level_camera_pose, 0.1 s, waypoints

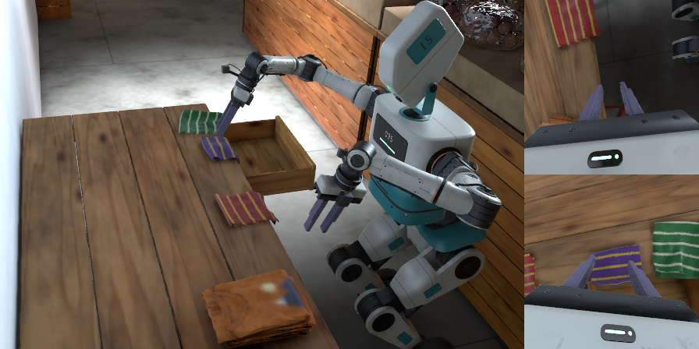R -88 982 1839, -44 88 -18, -3 18 98, 76. L 202 983 1313, -32 94 11, 91 28 30, 40. Base. Camera 1864, 3 53 85, 100 -6 0
R478746710456588482497518598076 L551746578468594511591528530040 B500500500

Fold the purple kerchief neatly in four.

R476747709458589482484512598076 L551746578467594512591528530040 B499500500
